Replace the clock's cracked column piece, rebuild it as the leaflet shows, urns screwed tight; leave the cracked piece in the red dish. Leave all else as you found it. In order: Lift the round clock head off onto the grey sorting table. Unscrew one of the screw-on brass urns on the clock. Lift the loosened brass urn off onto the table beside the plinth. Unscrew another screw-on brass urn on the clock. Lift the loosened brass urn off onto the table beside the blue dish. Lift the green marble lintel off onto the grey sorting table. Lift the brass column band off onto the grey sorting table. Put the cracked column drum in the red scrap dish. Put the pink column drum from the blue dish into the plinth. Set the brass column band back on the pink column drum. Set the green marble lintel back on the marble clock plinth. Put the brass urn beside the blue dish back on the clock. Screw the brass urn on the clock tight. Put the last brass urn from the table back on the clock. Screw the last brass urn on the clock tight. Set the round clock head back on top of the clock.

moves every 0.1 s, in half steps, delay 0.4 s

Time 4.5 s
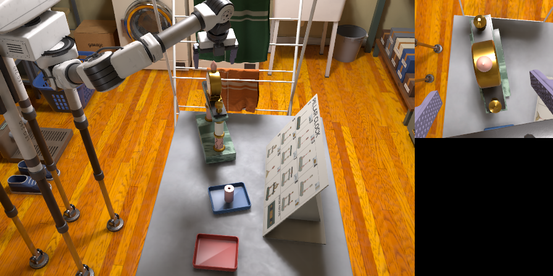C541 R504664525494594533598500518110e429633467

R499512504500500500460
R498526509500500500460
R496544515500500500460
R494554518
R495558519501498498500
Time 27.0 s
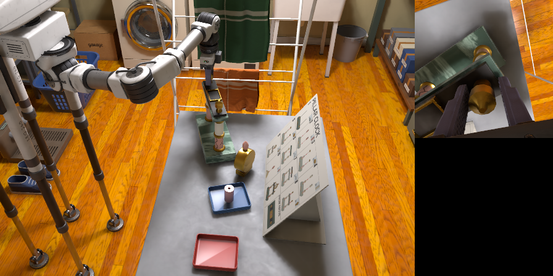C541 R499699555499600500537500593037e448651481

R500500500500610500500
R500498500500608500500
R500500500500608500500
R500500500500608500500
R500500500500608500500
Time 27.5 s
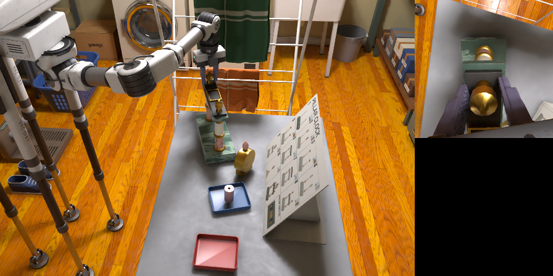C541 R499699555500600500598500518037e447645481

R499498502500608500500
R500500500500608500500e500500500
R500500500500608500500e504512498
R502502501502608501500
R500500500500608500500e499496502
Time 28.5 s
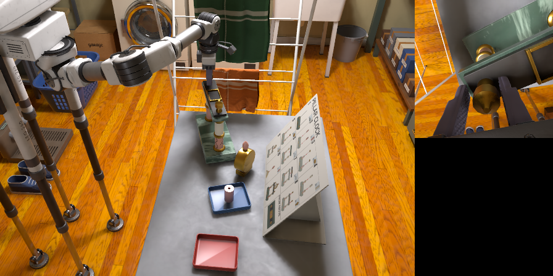C541 R499699555500600500475500403037e445640482

R500500500500564500500
hold
hold
R500500500500500500463
R500500500
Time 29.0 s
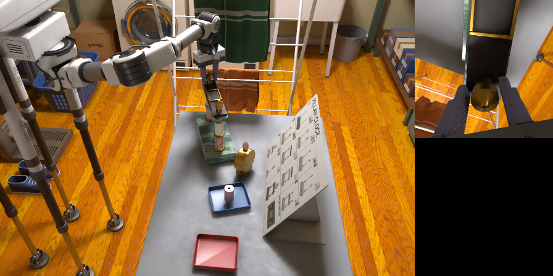C541 R499699555500600500407500464037e445638482

hold
hold
hold
hold
R503500500500492500500
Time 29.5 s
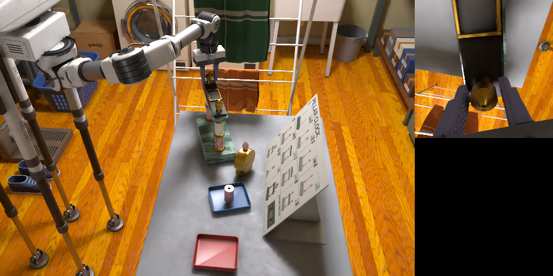C541 R498698555499600500405500468028e445638482

R503500500500456500500
R503500500500416500500
R503500500501394498500
R503500500501390498500
R504502501501390498500
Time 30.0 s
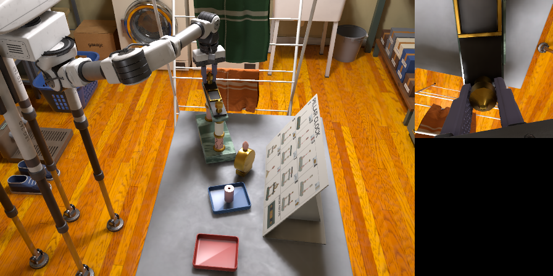C541 R498698555499600500410499456027e445639482

R504502501501390498500
R506502502503390500500e508532496
R505502504503390500500
R505502504503390500500
R506502505503390500500
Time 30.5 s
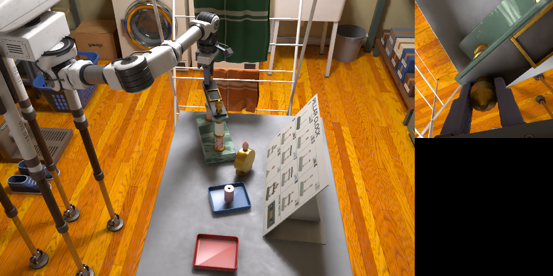C541 R498698555499600500487500401027e447645481

R505502506503390500500
R505502506503390500500
R504502508503390500500
R502502507502390501500
R501502508502390501500
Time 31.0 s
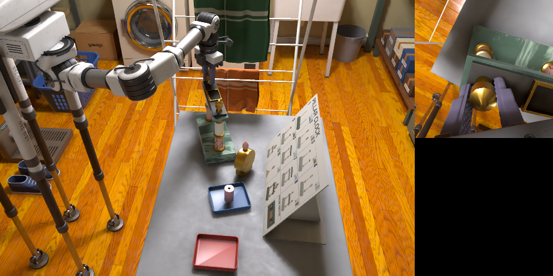C541 R498698554500600500577500436027e448650480

R501502508502388501500
R500502510502388501500e502498504
R498502509502390501500e500492503
R497502508502390501500
R497502508502388501500
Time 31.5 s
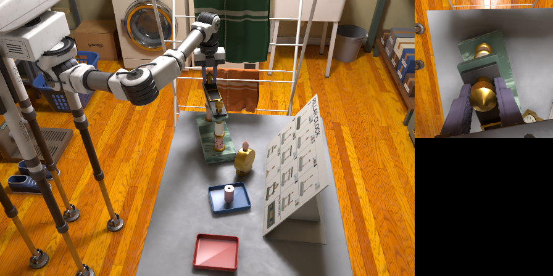C541 R499698554500600500595500531027e449654480

R495502506502388501500
R495502506502388501500e500500500
R495502506502390501500e497486500
R495502504502390501500
R495502504502390501500
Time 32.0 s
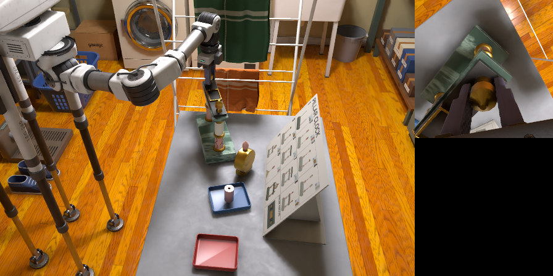C541 R499698555500600500525500597027e449655481

R494502501500396500510
R494502501502434501500
R496504499502474501500
hold
hold
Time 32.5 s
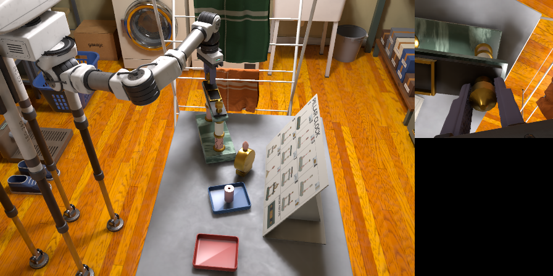C541 R499698555500600500433500574027e449655481

hold
R499498502500544500500
R499498502500590500500
R500500500499608502500
R501500498499608502500
R502500501500608500500
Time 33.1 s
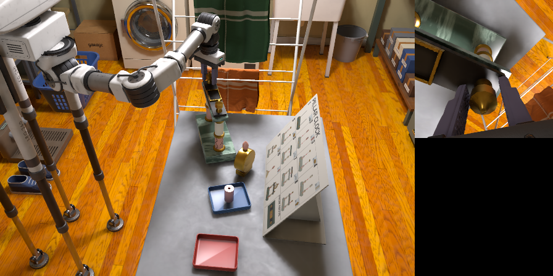C541 R499699555500600501427499569037e449655481

R500500500500608500500
R500500500500608500500
R500500500500610500500
R500500500500610500500
R500500500500608500500
